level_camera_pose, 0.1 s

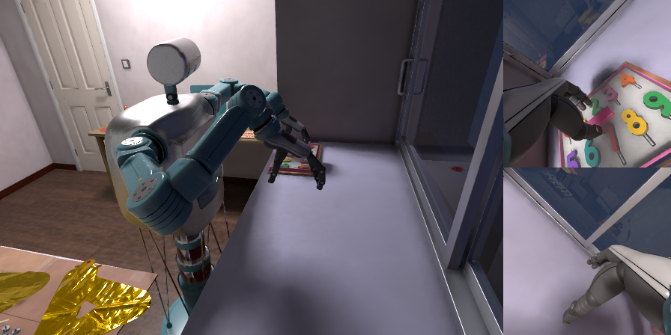R 82 376 641, 0 100 0, 97 0 -25, 96, tips 15 -12 123, 21 106 124, 4 106 125. L 165 552 1255, 1 100 -2, -96 1 28, 46, tips 15 -17 125, 21 -78 126, 4 -78 126. Base. Camera 622, -3 46 89, 100 7 0
R520594410500600500597500475096t500500500i500500500m500500500 L541638564501600498404501528046t500500500i500500500m500500500 B500500500

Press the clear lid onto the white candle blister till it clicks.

L541629564500600499404501528048t500501500i500499500m500499500
